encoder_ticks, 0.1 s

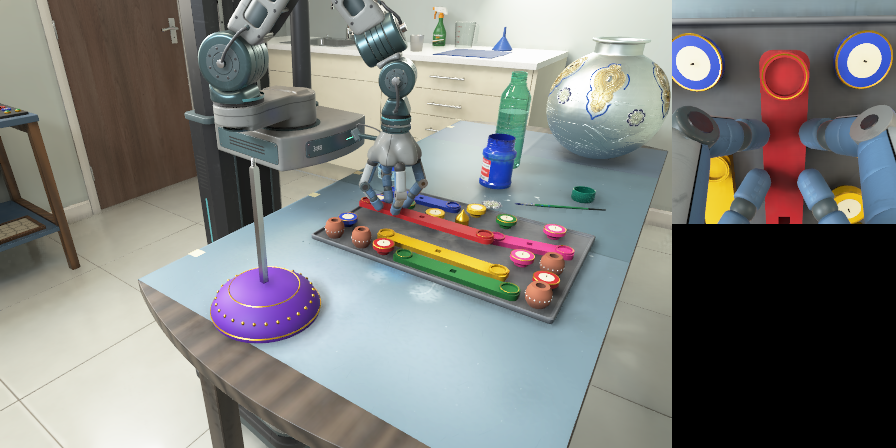R joints 79 -109 30 121 0 29 -20, 380 4 54, 0 0 -100, 64 77 0, 39, tips 0 -28 157, 29 0 156, 0 29 156, -29 0 156. Torso joints 580. Base. Camera 913 -748 458, -61 66 -45, 73 68 -1
2951,805,2394,3422,2046,2374,1817,39,0,-28,157,29,0,156,0,29,156,-29,0,156,580,0,0,2048

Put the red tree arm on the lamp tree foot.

2971,836,2288,3431,2046,2472,1849,24,0,-18,152,14,0,150,0,14,150,-13,0,150,580,0,0,2048
